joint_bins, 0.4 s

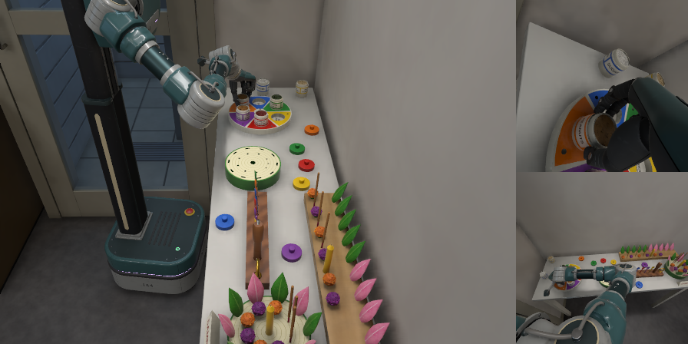R joints 57 26 -93 117 31 -58 30, 374 115 57, 11 -5 -99, 39 92 0, 42, tips 15 17 124, 24 73 125, 6 74 126, -10 42 56, -22 42 51. Torso joints 748. Base. Camera 560 -1229 841, -7 76 -64, 99 10 2

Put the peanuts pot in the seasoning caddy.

127 128 128 127 127 129 128 72 127 122 130 128 131 129 128 132 129 128 129 128 128 128 128 128 128 128 128
